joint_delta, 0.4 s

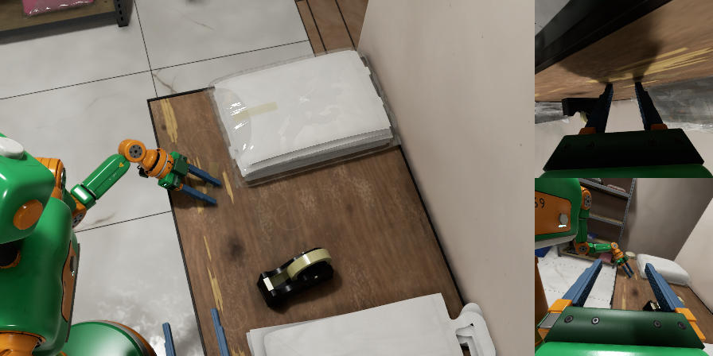R joints 49 42 -36 73 -39 92 -88, 357 -68 281, -25 97 -7, 95 25 16, 80. L joints -6 4 50 96 -125 69 113, 375 336 14, 79 -15 -59, 19 98 1, 40. Torso joints 756. Camera 451 -440 1567, 3 46 -89, 100 0 3

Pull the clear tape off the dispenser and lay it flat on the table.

L444424488596487494508501
